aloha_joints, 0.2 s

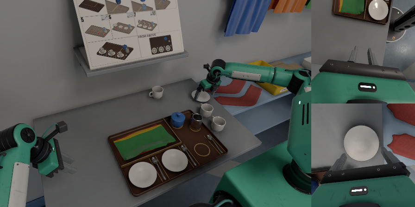R joints 99 45 -103 90 -90 77 -136, 682 -281 35, 17 0 -99, 0 -100 0, 110. L joints 71 91 -56 103 122 -96 -71, 443 487 156, 1 -49 -87, -100 0 -1, 30. Torso joints 477. Base. Camera 0 461 774, 65 -39 -65, -46 -88 8
[1.239, 1.580, -0.970, 1.803, 2.131, -1.676, -1.246, 0.27, 1.732, 0.790, -1.794, 1.566, -1.578, 1.336, -2.369, 1.00, 0.477, 0.000, 0.000, 0.000]

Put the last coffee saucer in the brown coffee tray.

[1.239, 1.580, -0.970, 1.803, 2.130, -1.676, -1.246, 0.27, 1.724, 0.788, -1.795, 1.565, -1.584, 1.329, -2.365, 1.00, 0.477, 0.000, 0.000, 0.000]
